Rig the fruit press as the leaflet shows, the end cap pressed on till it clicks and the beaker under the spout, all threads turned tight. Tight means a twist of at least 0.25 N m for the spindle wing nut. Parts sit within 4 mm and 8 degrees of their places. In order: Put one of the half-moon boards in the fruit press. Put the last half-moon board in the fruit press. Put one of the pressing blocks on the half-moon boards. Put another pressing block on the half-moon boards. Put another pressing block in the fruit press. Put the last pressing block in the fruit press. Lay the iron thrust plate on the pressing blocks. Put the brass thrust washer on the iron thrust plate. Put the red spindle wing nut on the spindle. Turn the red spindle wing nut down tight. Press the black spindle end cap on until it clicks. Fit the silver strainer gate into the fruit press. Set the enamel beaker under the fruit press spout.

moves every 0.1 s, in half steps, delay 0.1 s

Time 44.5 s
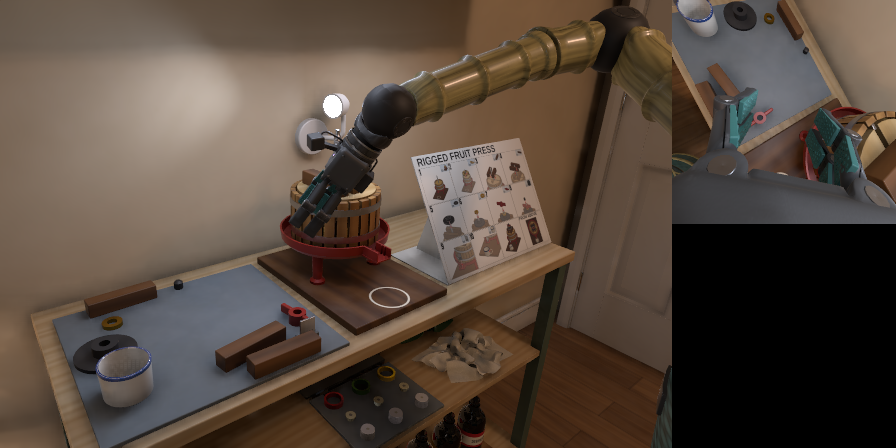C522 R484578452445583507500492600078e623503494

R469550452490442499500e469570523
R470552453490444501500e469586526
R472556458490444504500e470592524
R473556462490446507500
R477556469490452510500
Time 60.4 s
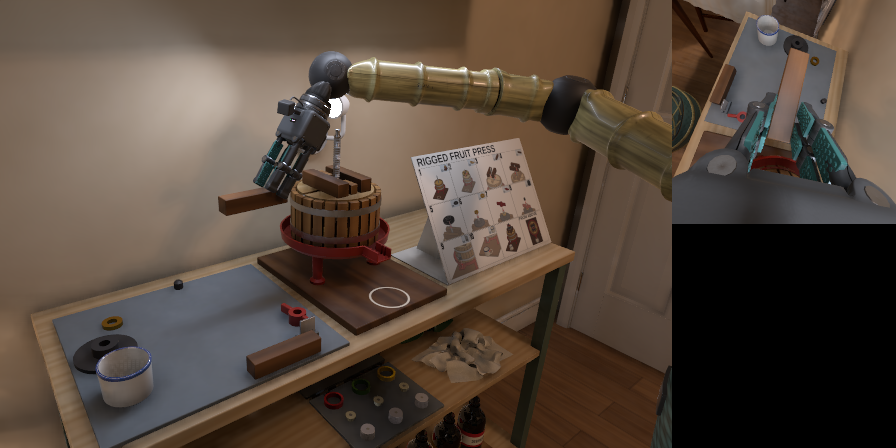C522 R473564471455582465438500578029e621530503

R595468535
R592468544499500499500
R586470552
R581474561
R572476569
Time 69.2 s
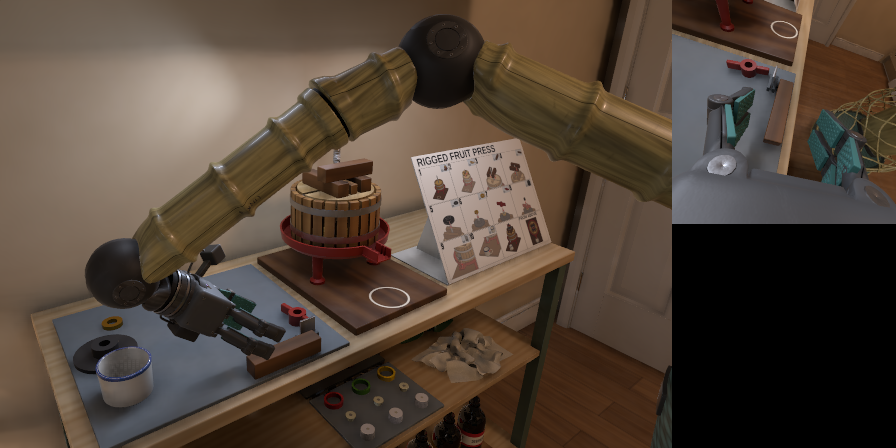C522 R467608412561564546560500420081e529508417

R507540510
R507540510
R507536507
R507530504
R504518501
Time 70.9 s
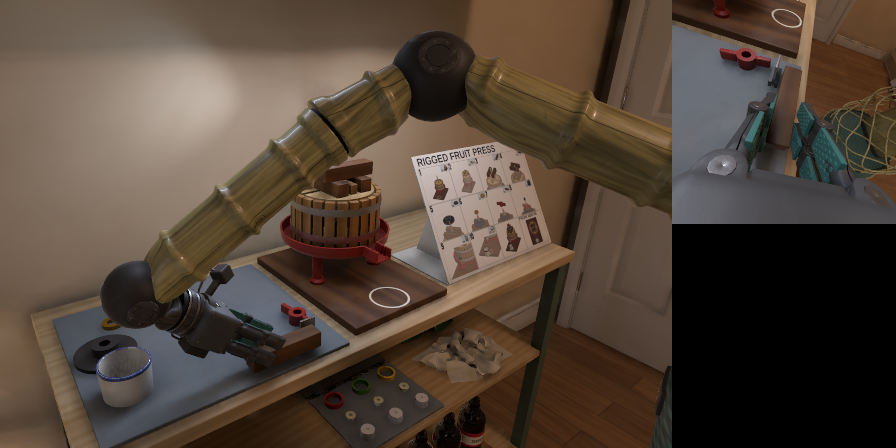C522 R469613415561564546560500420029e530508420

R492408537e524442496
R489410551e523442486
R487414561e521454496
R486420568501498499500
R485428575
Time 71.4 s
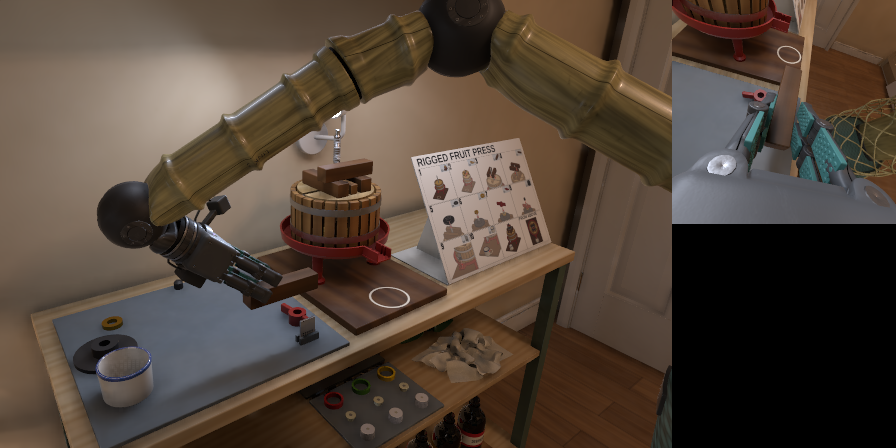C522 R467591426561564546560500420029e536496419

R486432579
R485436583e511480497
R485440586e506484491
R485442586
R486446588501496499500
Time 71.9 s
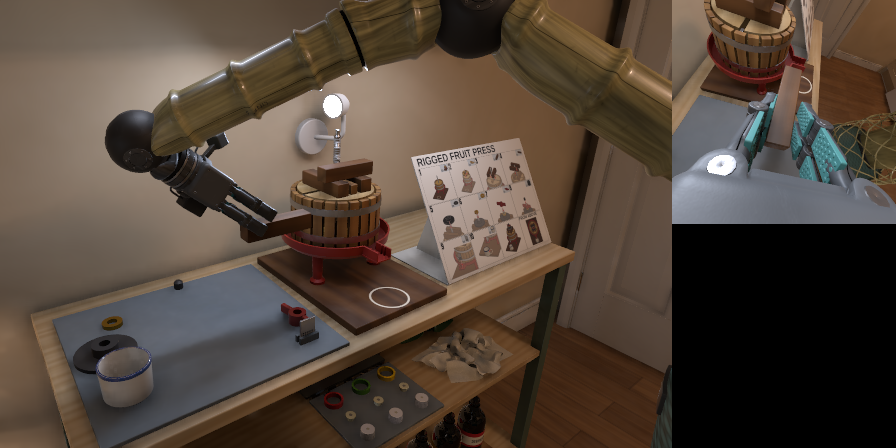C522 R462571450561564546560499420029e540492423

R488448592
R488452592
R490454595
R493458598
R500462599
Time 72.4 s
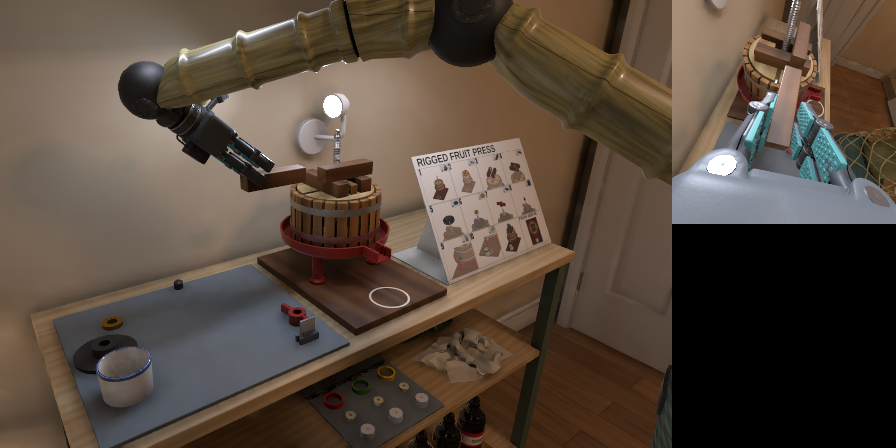C522 R459557476561564546561499421029e540497429

R513470595
R541486583
R570502569
R581506560
R575506552
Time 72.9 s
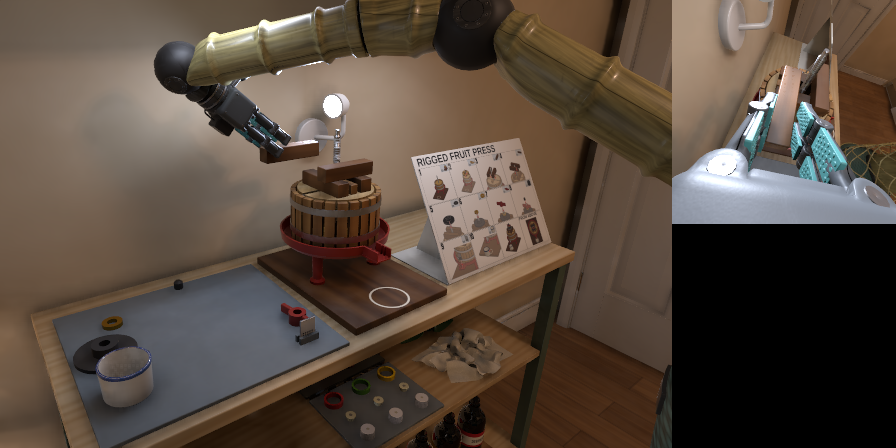C522 R470553499561563548562500421029e550492441

R557506539
R538504527
R518500513
R504500501500498500500
hold
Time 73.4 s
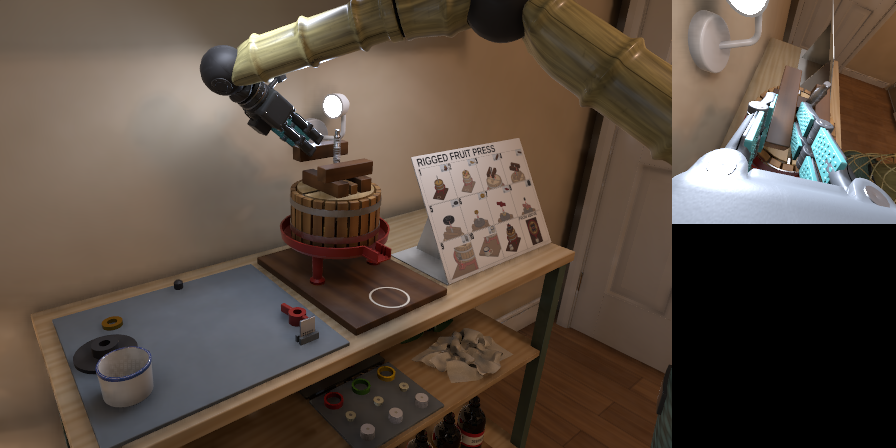C522 R481554508561564547562499421029e558487446

hold
R500498500
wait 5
R500498497
hold
hold
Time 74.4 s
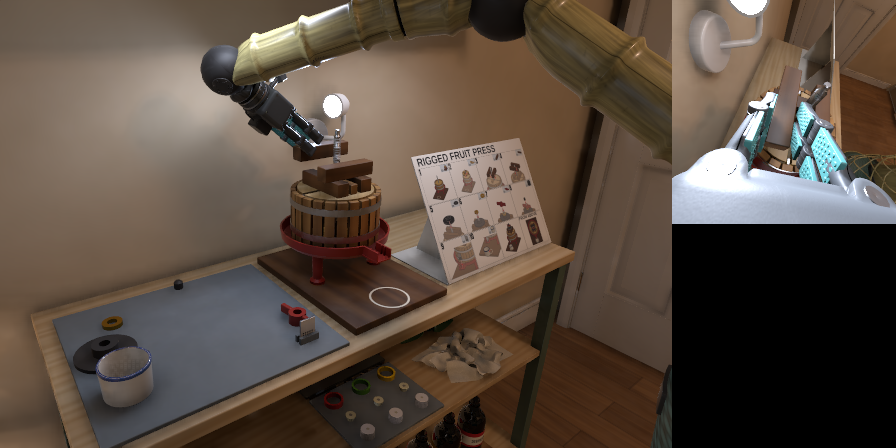C522 R481554507560564548562500422029e558486446

hold
R508506500
R517512500
R517514500501502499500
R510516499
R503520497
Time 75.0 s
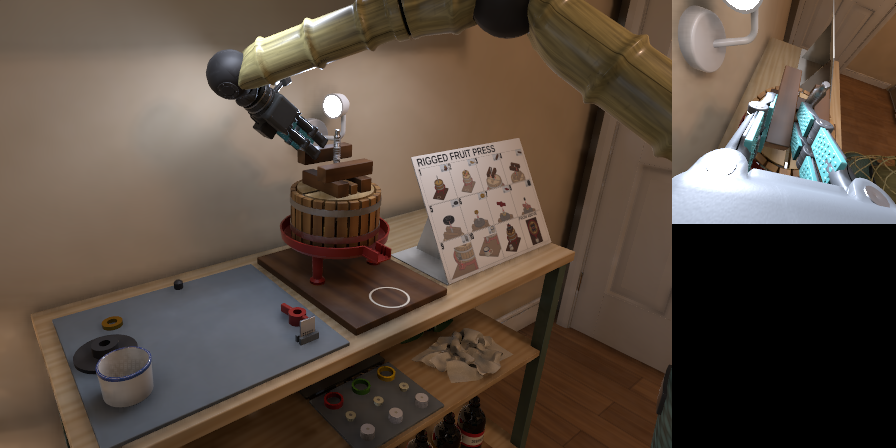C522 R484557507561563548562500421029e559486448

R501516499
R501514499
R500514500
hold
hold
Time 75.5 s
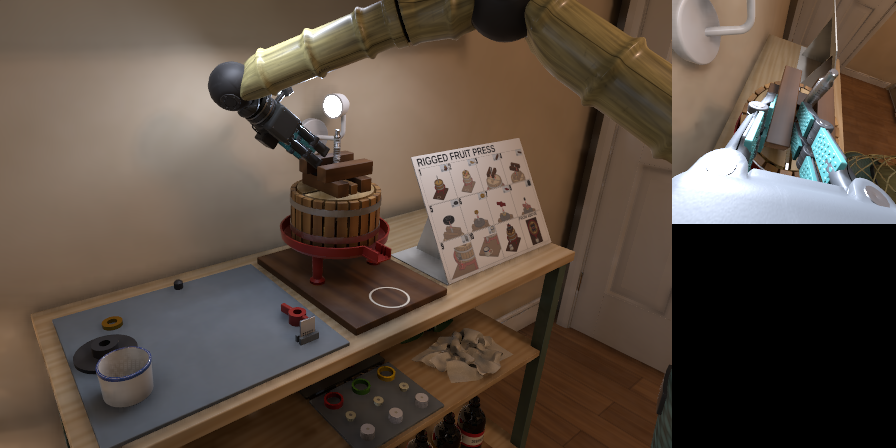C522 R484561507561563547562500421029e559487448

hold
hold
hold
R501500499500500500531
hold
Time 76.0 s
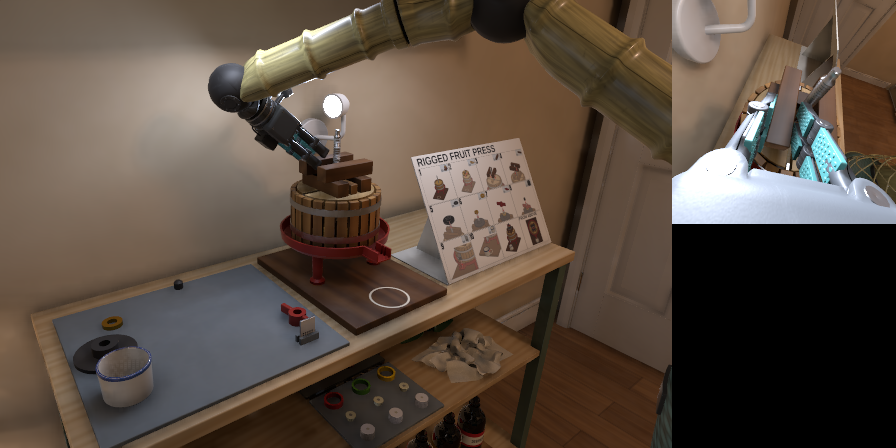C522 R484561507561563547562500421029e559487448

hold
hold
hold
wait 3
R499500499500500500478
R499500501
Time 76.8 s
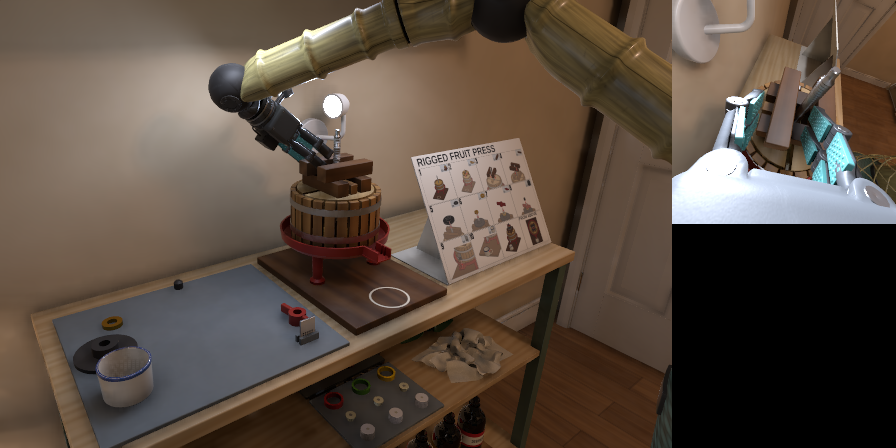C522 R484561507561563547562500421060e559487448

hold
hold
R499498499500500500483
hold
hold
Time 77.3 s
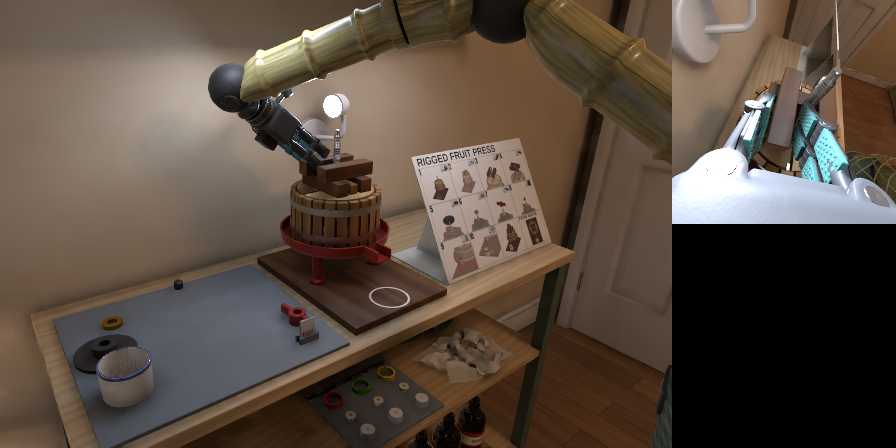C522 R484561507561563547562499421029e559487448

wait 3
R501492499
R501488499
R500490500
R500494500
hold
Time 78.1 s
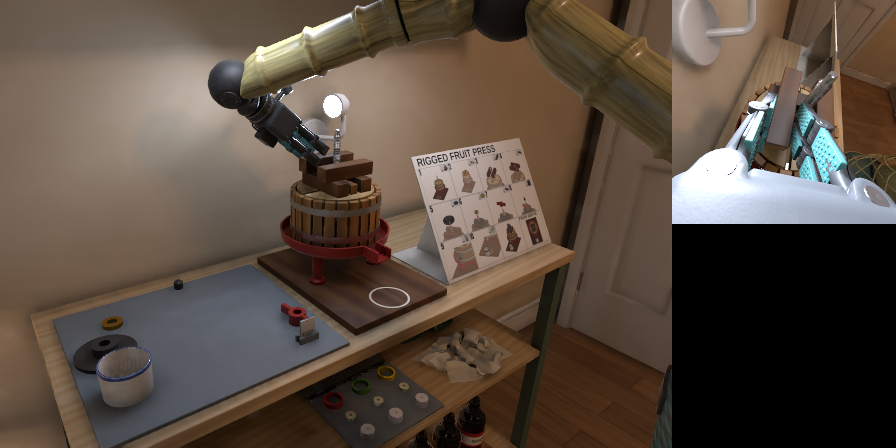C522 R484560508561564547562499421029e559487448

hold
hold
R501500499504498499500
R504504499506496497500
R503510497506496497500
R501514499
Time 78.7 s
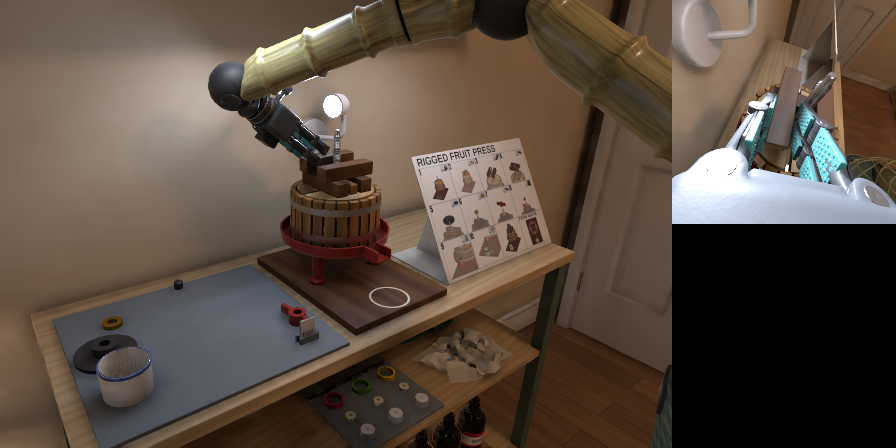C522 R485560507561561550563501422029e559486447

R500510500
hold
hold
R500506500500500500530
hold
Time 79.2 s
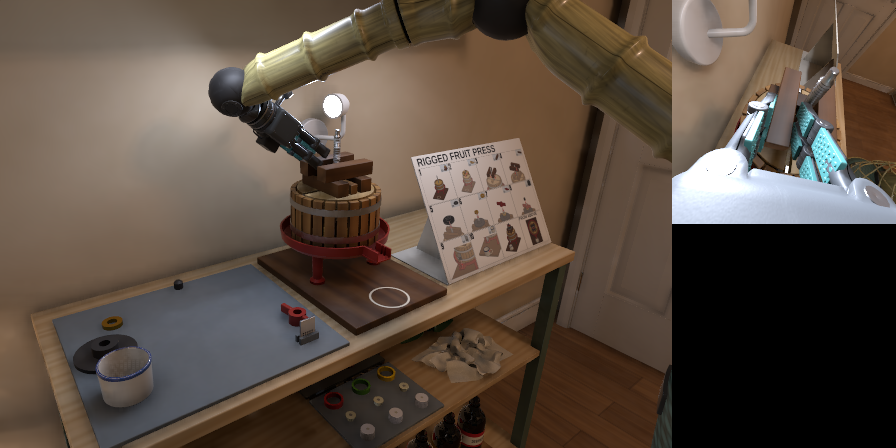C522 R485562507561561551563501423032e559486447

hold
hold
hold
hold
hold
R501498499
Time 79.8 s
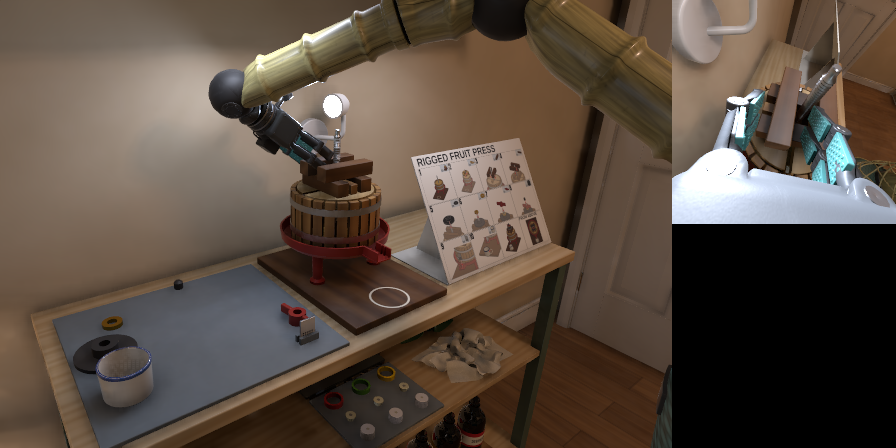C522 R485562507561561551563501423060e559486447

hold
hold
R500500500
R493492493
R477480480
R459472462497496500500
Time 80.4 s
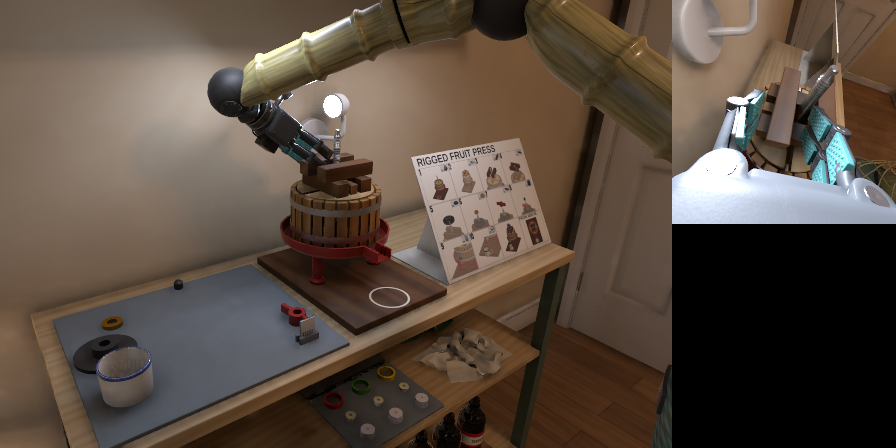C522 R483560505561561551563501423060e557486446

R440474444490488501500
R433484434483478503505
R438498438473468504500
R440508441467458507505
R443516444468452510500
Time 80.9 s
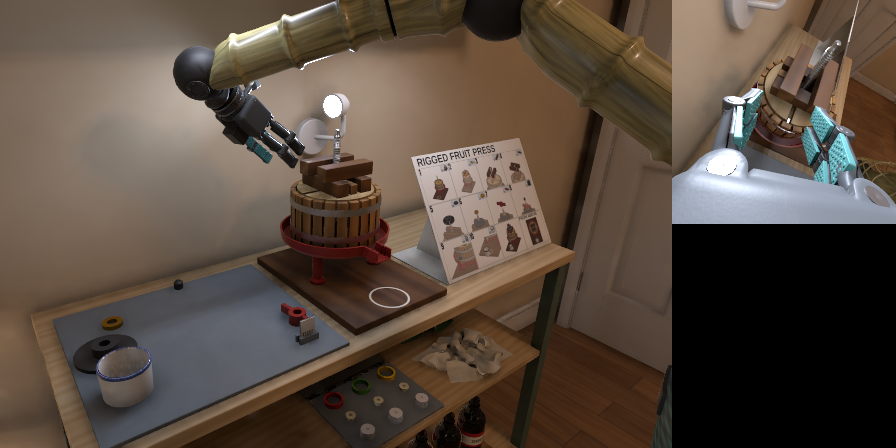C522 R466558489546572551580490441068e554486441

R445520442468450510505
R445522442470448510500
R445526445475446511504
R446530444477444511500
R447532445479444513504
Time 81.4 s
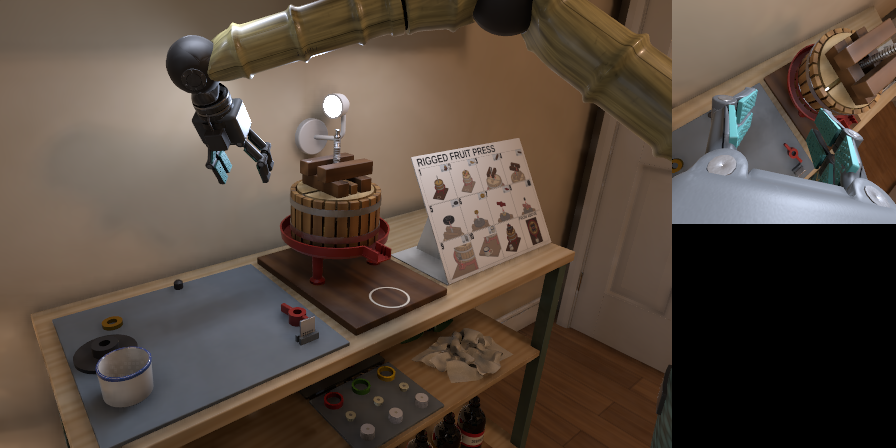C522 R451564474515588546599489490076e559485446

R447534445482442513500
R449536446486442514504
R449538444489442517500
R449538444492442517504e514518528
R449538446496442518500
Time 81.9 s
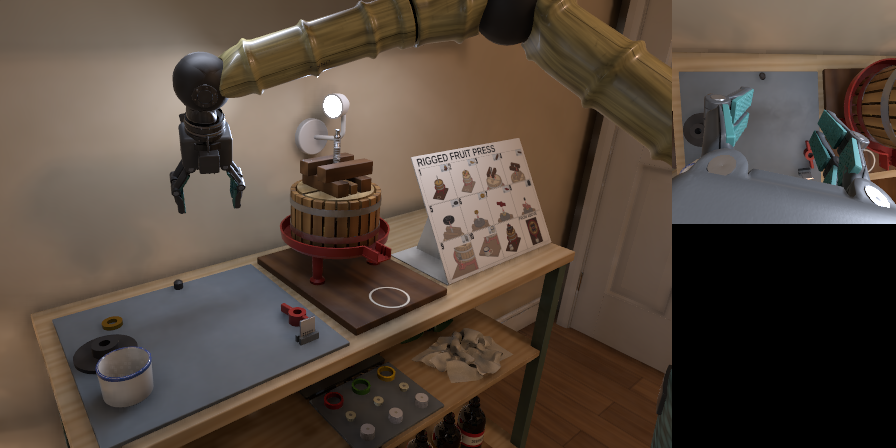C522 R436574459482592534590502543087e562489454

R450540445499442518504
R453542448501442521500
R453544448504442524500
R453544448507444524500
R455546446509446525500
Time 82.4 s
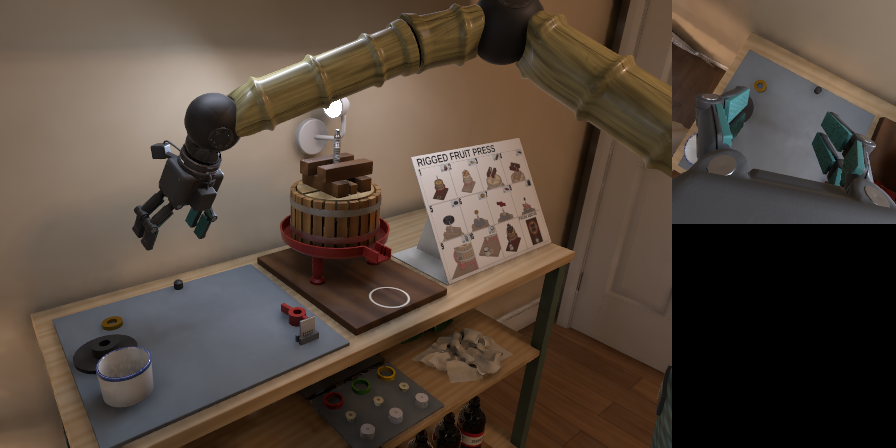C522 R423585444450585519554513583091e562498460

R456546448513448527500
R456548451516448530500
R456550451517450531500
R459552451518456530500
R460556449517462528500
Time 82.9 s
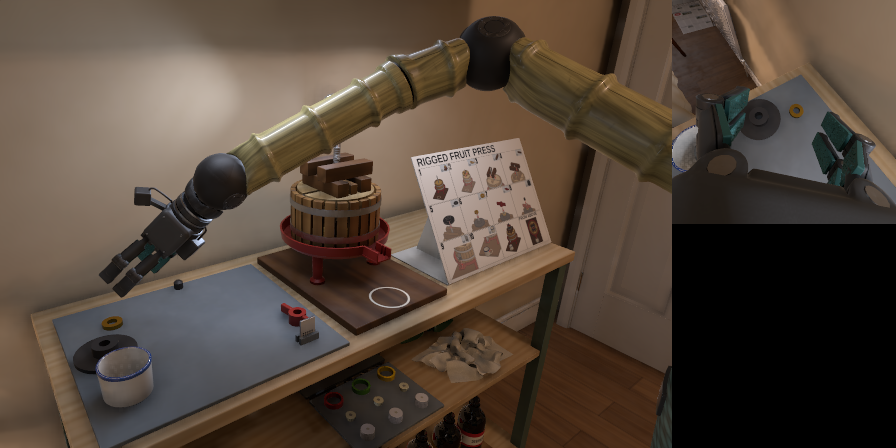C522 R411598430426567501508507599091e557509462

R466554458513470521500
R476550470507484513500
R487536482503494506500
R494516492500498503500
R499502499
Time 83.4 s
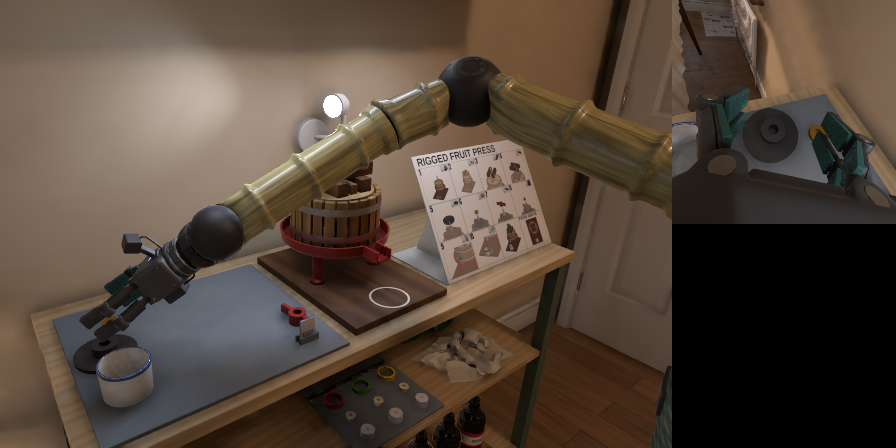C522 R405608423420559494493500600091e553522464

hold
hold
hold
hold
hold
R499514496500500500478
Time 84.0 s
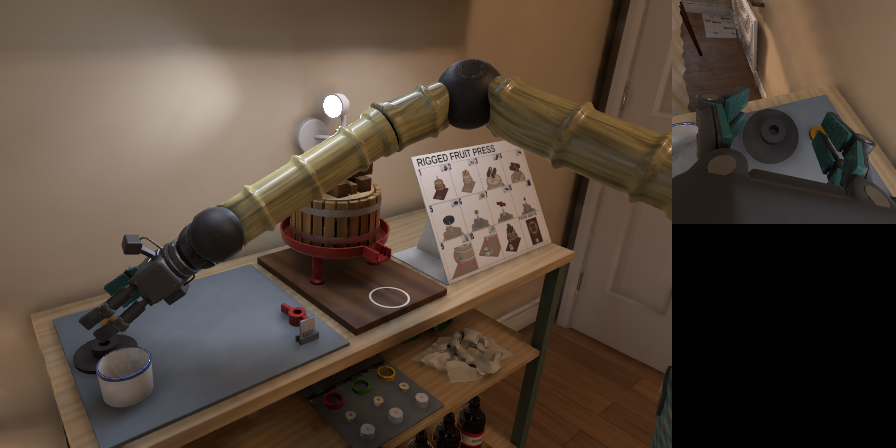C522 R405608423419559494493500600091e553523464

R494528492500500500467
R491536492
R490536493
R490534496
R493530499
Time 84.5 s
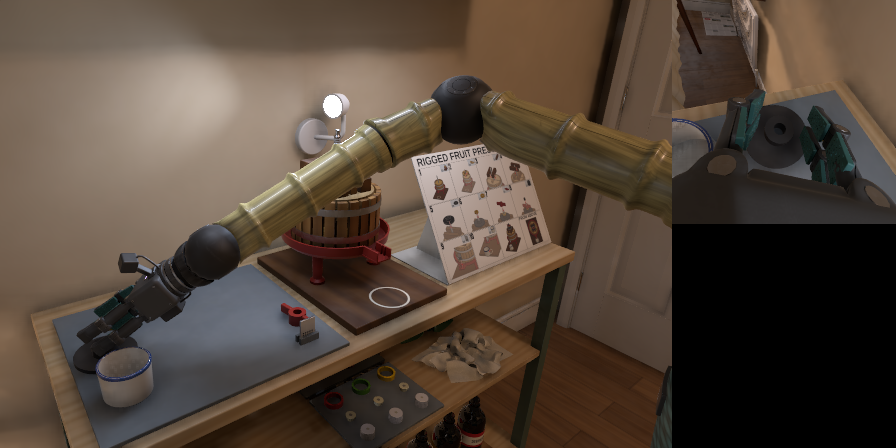C522 R402617421419559494493501600058e550531464

R496516501
hold
hold
R501500499500500500473
hold
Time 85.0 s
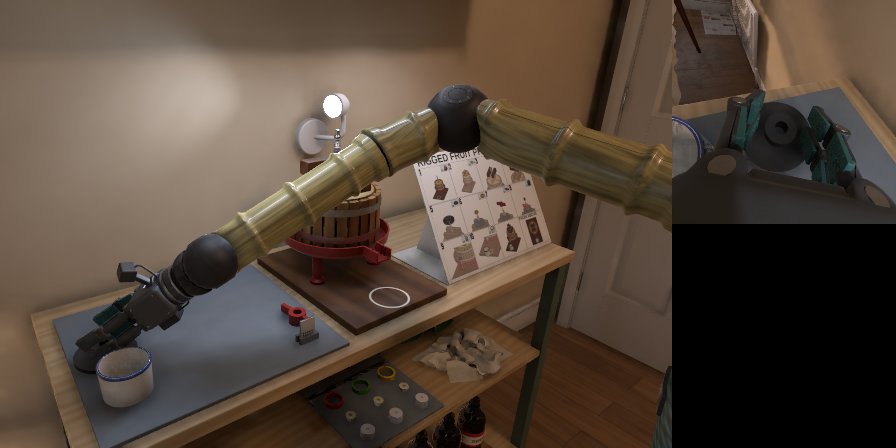C522 R402619421419559494493500600052e550533464

hold
hold
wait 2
R500478500
R503454503
R518428515
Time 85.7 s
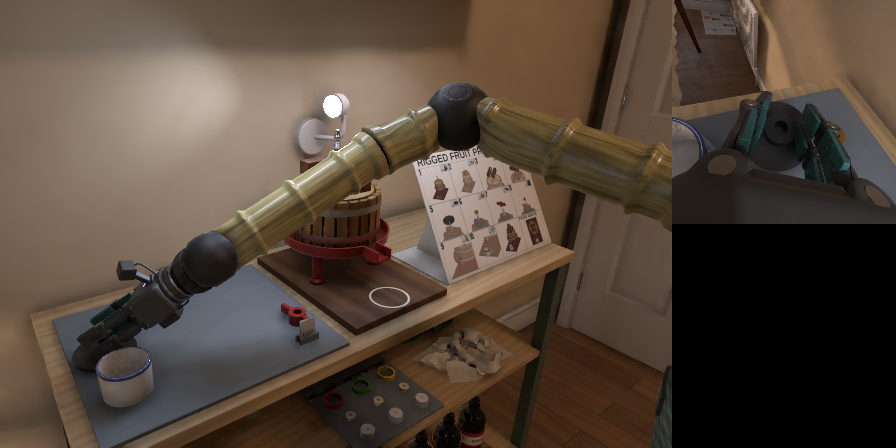C522 R402616422419559494493501600042e550529463

R538414530
R550412544500502500500
R557416548500504500500
R560422551501506501500
R562424553500506500500
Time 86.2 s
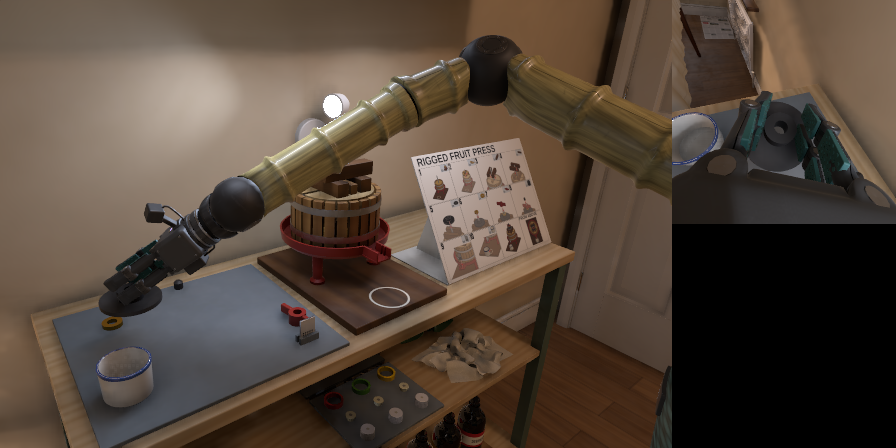C522 R415594433419559497496500600042e566510471

R564426555500506500500
R564426555500506500500
R567430558500506500500
R568430559500506500500
R568432559500508500500
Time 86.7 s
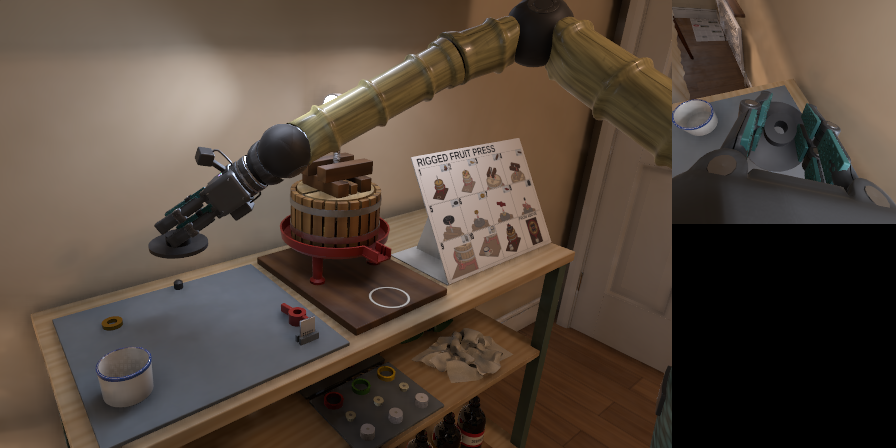C522 R433575448419559501501500600042e587494476

R567432558500508500500
R567434558500506500500
R568436559500506500500
R571436562500508500500
R571438559500506500500
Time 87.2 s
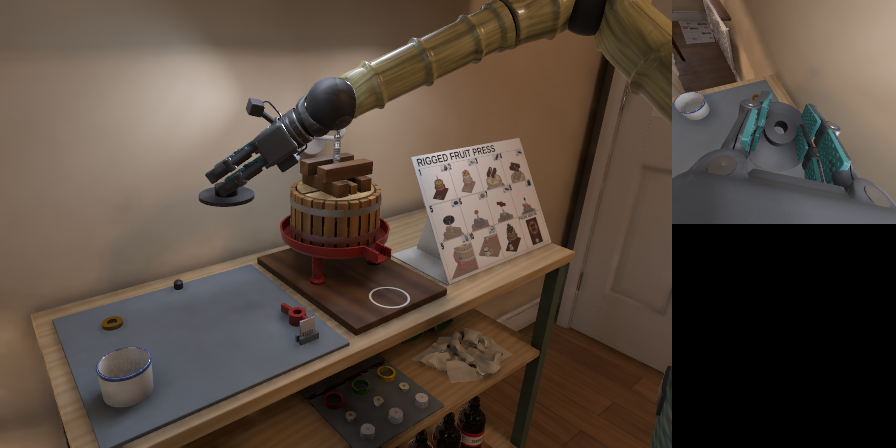C522 R452558465419558506508501600042e610482479

R571438562501506499500
R572440563501508499500
R572442563500508500500
R572444563500506500500
R574446565500506500500
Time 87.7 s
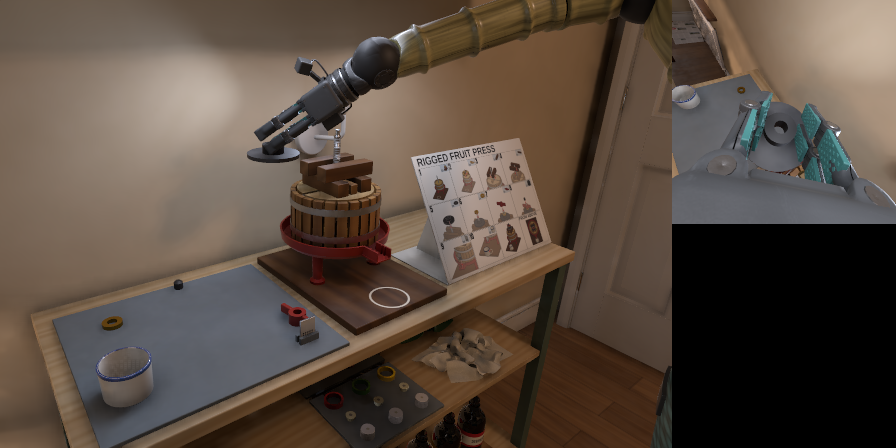C522 R471543482420559511514500599042e634479482

R575448563500506500500
R577452565500506500500
R577456568500506500500
R575468566500506500500
R570480561
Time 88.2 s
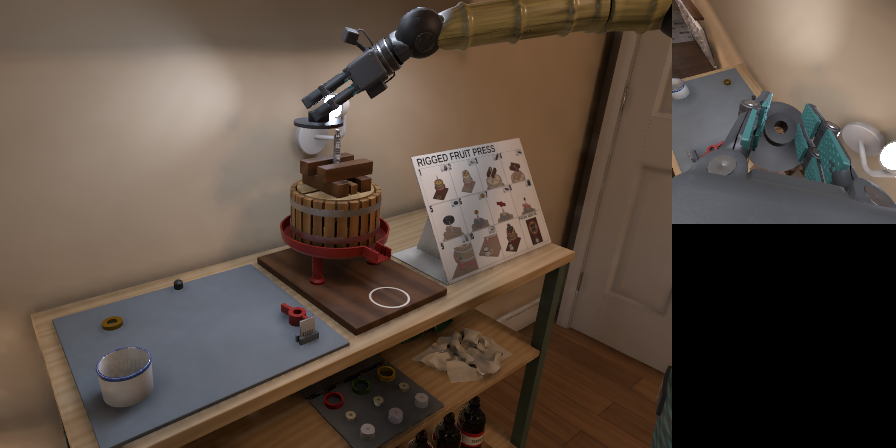C522 R492532500421559515519500598042e657486486

R551502542500502500500
R527516524
R509514508
hold
R503496497
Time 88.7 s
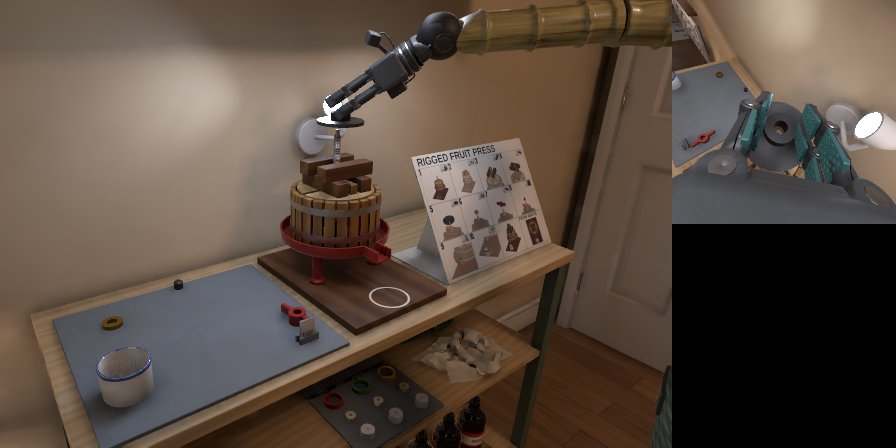C522 R499534506421559516520501598042e665492489

hold
hold
hold
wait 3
R494504503501502501500
R490510504
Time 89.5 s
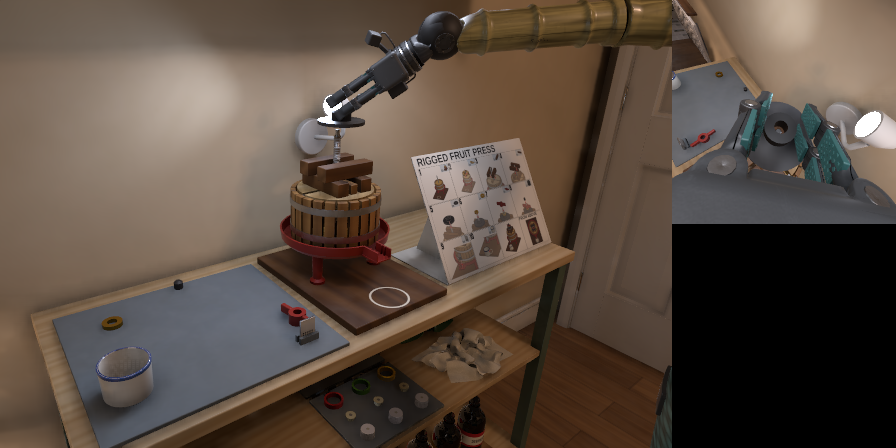C522 R499535507421559516520500598042e665492489

R492512503
R497512500
R501512499
R500514497
R500516497
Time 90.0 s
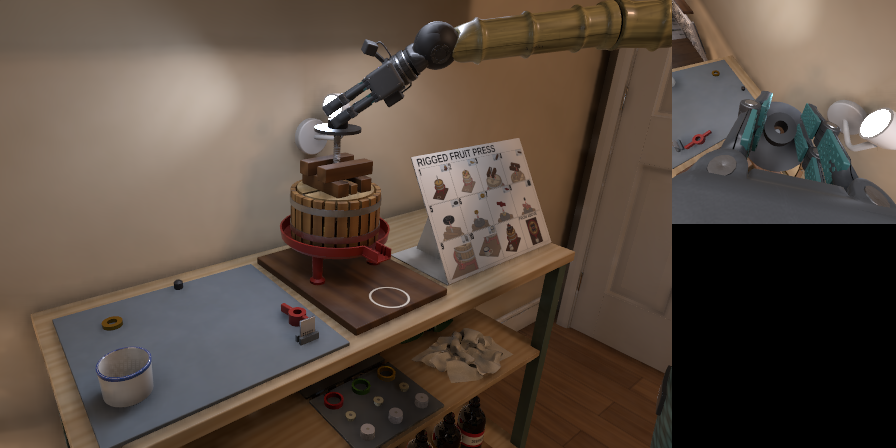C522 R498540508421559517521500598042e663492489

R500518497
R501522499
R501530499
R501532499
R500530497
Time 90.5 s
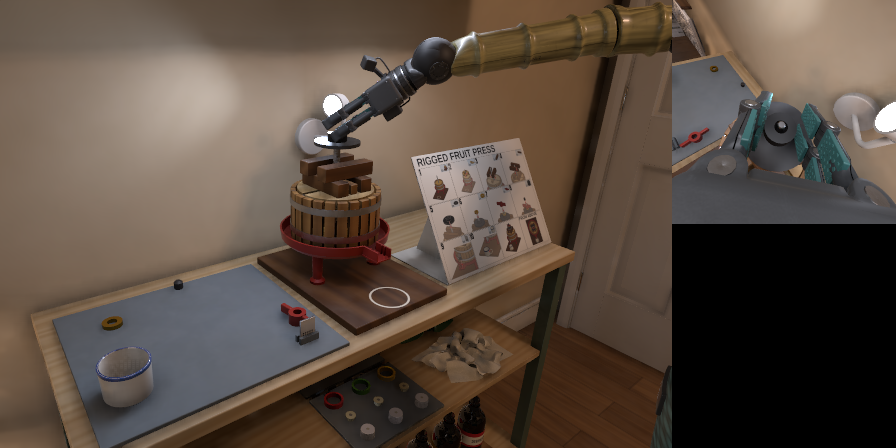C522 R498548508421559517521500598042e662493490

R500528497
R501526499
R503520497
R503512497
R500504497
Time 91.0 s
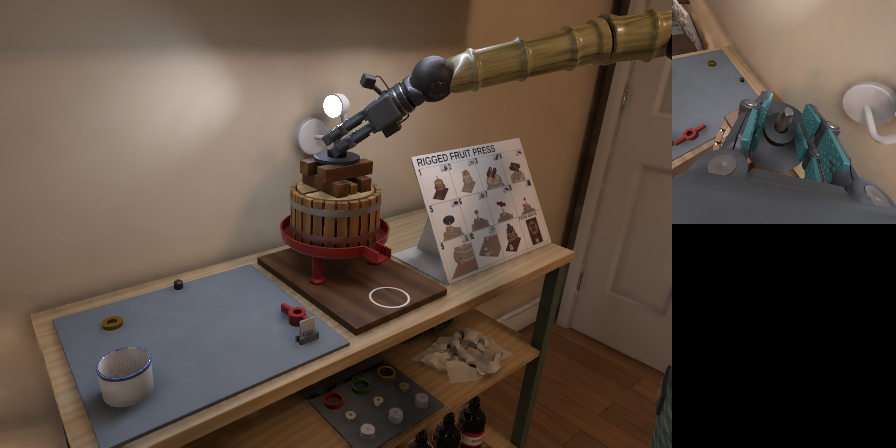C522 R498555508421558517521500598042e661495491

hold
hold
R499500499500500500530
hold
hold
hold
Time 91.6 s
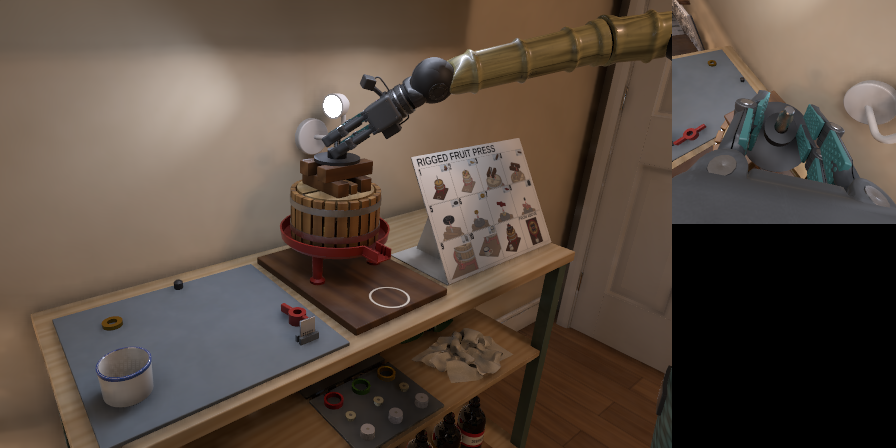C522 R498555508421558517521501598068e661495491

hold
hold
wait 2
R500480497
R497458497
R489432492
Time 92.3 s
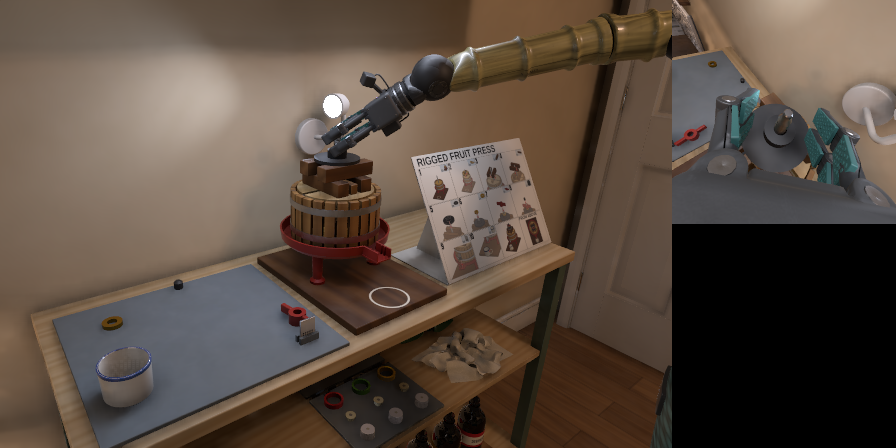C522 R498550507421558517521500598072e661494490

R476422482
R450434468
R429460452500500500503
R415490444500502500500
R414514442500502500505
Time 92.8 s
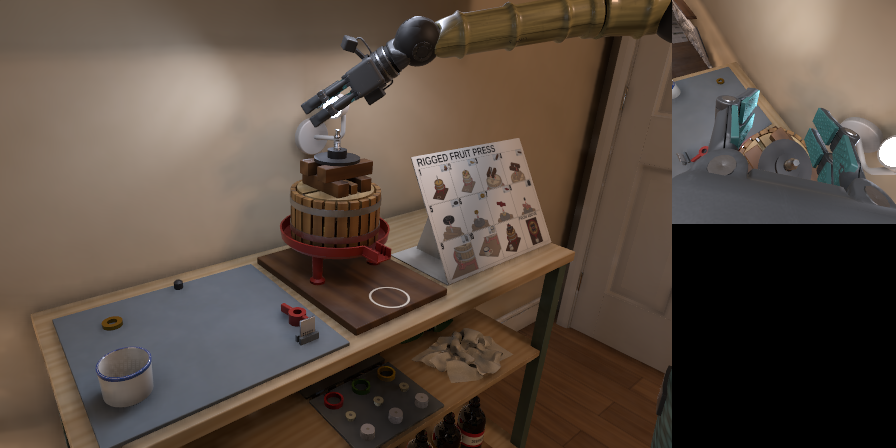C522 R483537498421559517522501598075e647483485

R416530445
R418538447501500501500
R419546448
R423550449501502501504
R423554449
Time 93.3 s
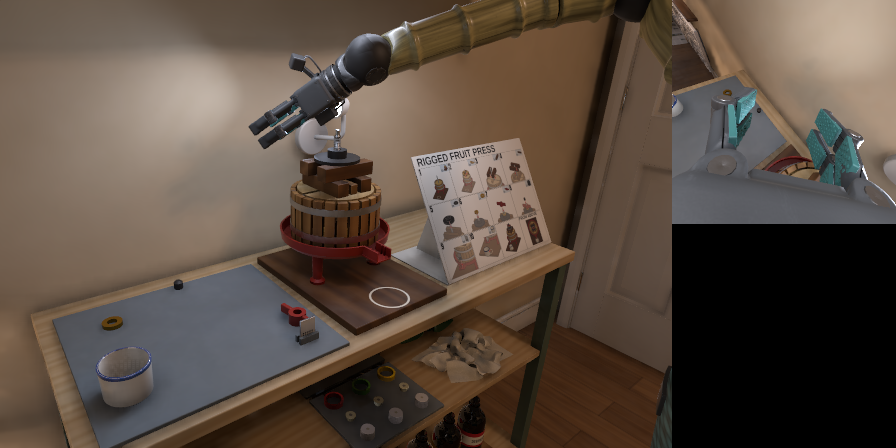C522 R461548483421559518523500597081e621477478

R425556451
R426558452
R429560452500502503504
R429560452
R429562455
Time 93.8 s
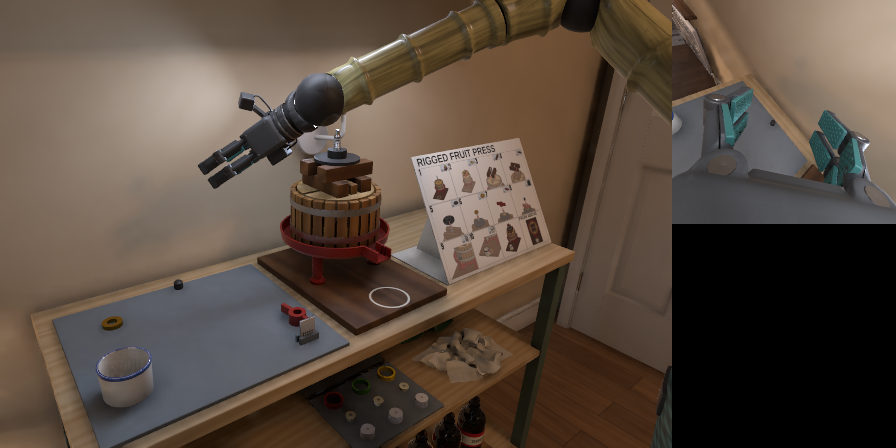C522 R440564470421558519524500597085e596485475

R429564455
R432566455500502500500
R433566456
R433566456
R433568456
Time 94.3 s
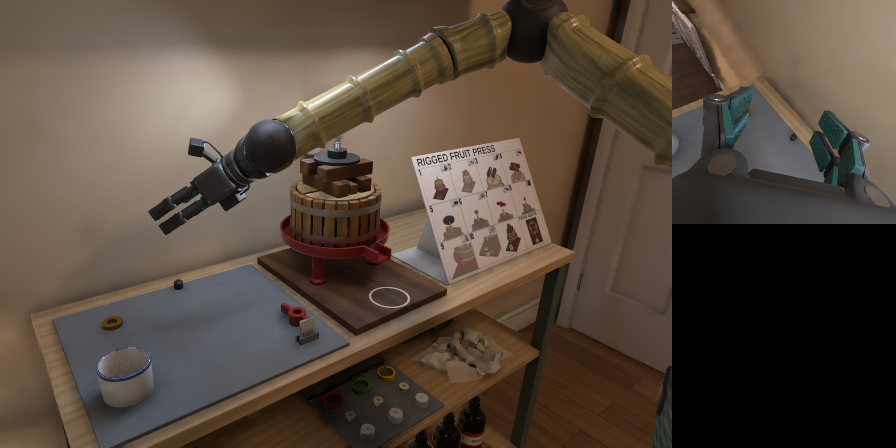C522 R421582457421559520525501597085e573498470

R435570458501502501500
R436572459
R438574458
R443572463
R450570468
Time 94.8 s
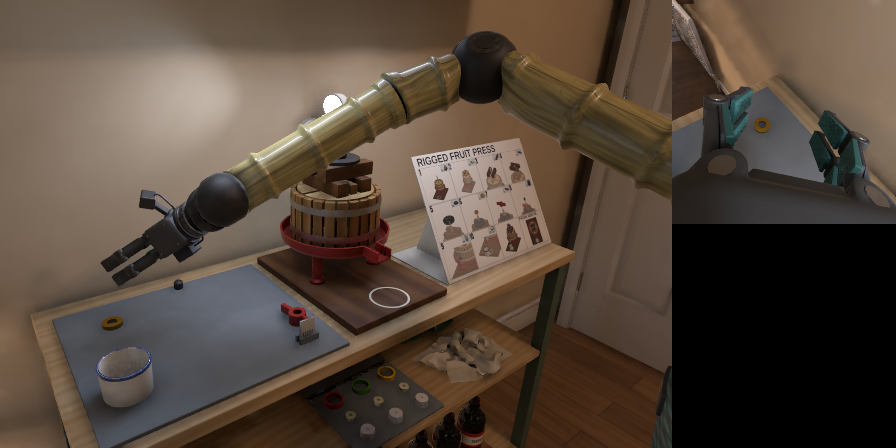C522 R404601446422559520525500597085e554516462

R463556478
R479540487
R493520496
hold
R500500500
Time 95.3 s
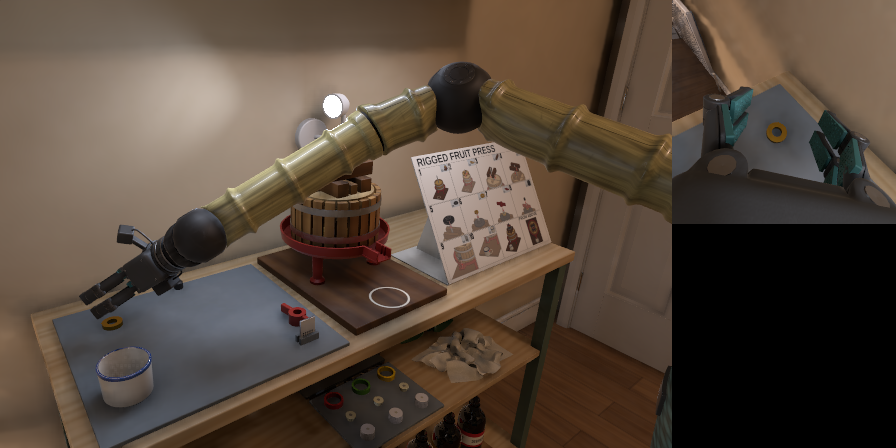C522 R398610442421558521525500597085e548524459

hold
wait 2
R496514501500500500479
R493530504500500500467
R489540506
R486538506
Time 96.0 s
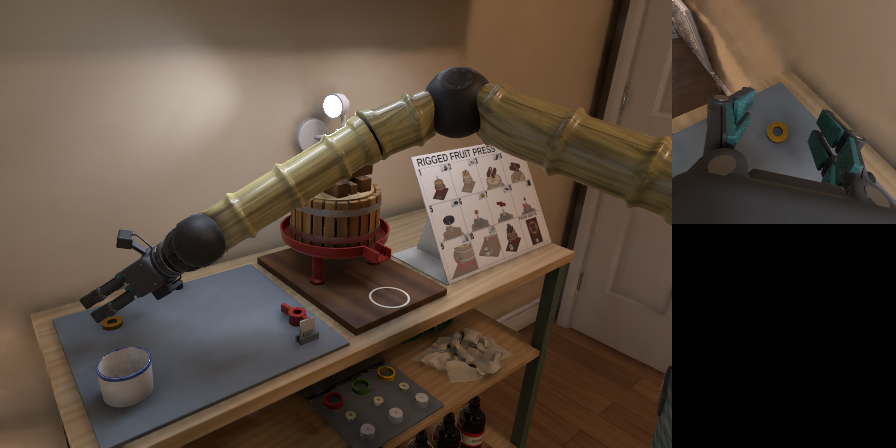C522 R397615443421558521525500597061e546528458

R489536503
R492528503
R496516501
hold
R500502500
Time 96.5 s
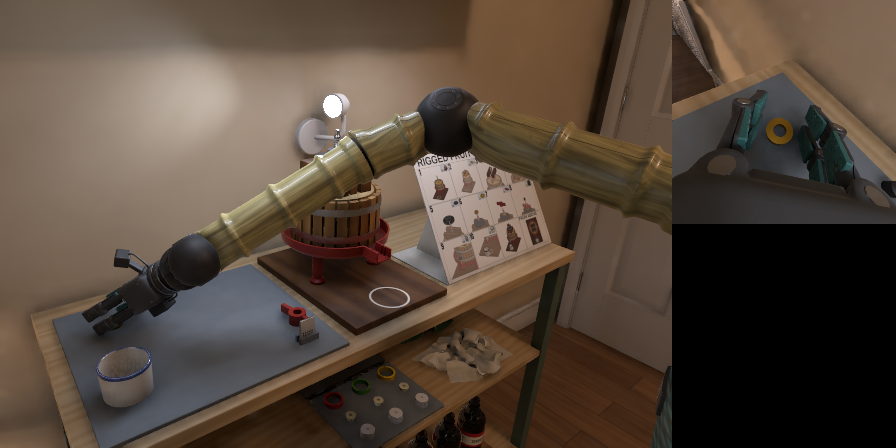C522 R395622444421558521525500597052e544534457

R500502500
R500502500500500500490
R500502500500500500490
R500502500500500500490
R500502500500500500482
hold
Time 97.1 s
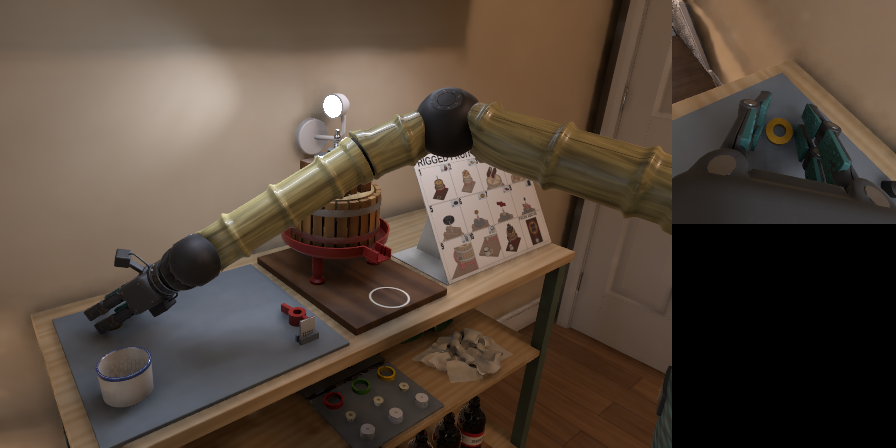C522 R395622444421558521525500597039e544534458

hold
hold
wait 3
R500482500
R503458503
R521432513
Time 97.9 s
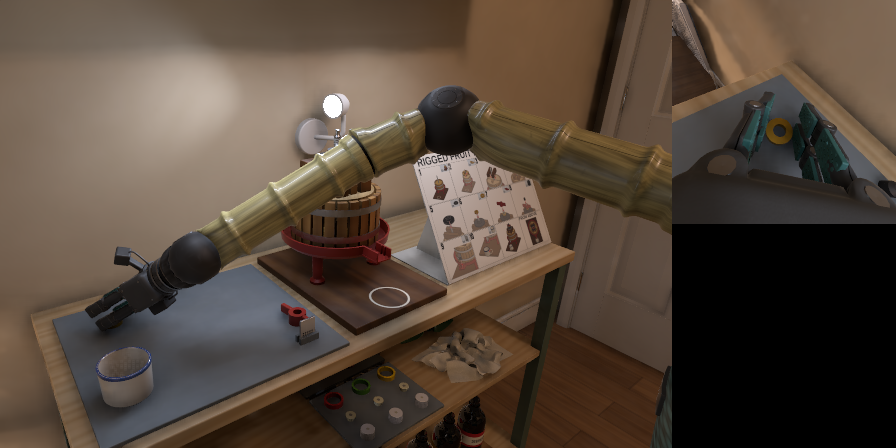C522 R395618444421558521525500597035e545531458

R541420524500502500500
R555416535
R565422539499504499500e562422534
R569426541499504499500
R571428542500504500500
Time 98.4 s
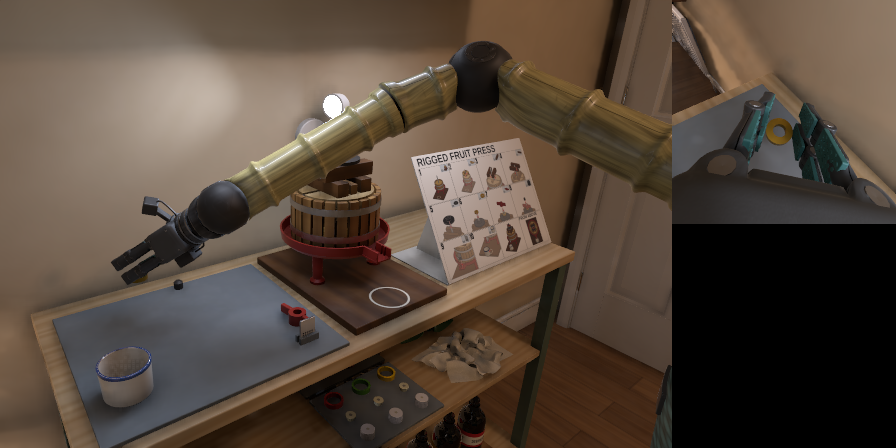C522 R410597453421558523528500596035e561512467

R575430546501506499500
R577434545500506497500
R577434545499506499500
R578436546
R579436548499504499500
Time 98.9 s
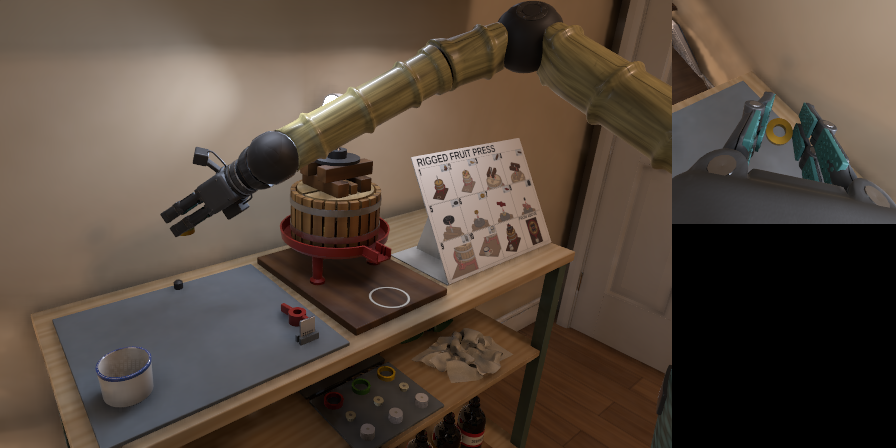C522 R431579465423558526532500595035e583497476

R579436548499506499500
R578440546501506499500
R579440548501506499500
R581440549499506499500
R581442549499506499500
